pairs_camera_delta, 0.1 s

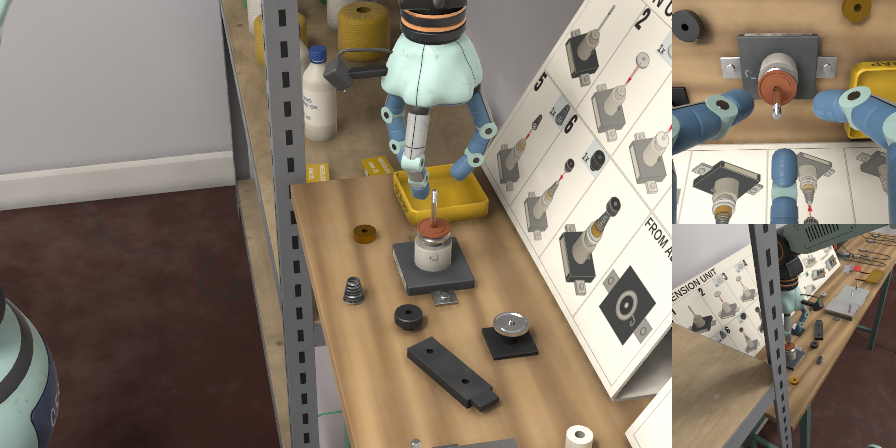R 93 -54 1114, 3 82 57, 36 -54 76, 42, tips 0 -29 147, 25 14 146, -25 15 146. Camera 703, -3 -83 -56

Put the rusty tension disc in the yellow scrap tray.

position x=+5 y=+28 z=+14 rotation rx=-0.2 ry=+0.2 rz=-0.2 grip=+1 thumb thumb_x=+0 thumb_y=+0 thumb_z=+0 index index_x=+0 index_y=+1 index_z=+0 middle middle_x=+0 middle_y=+0 middle_z=+0
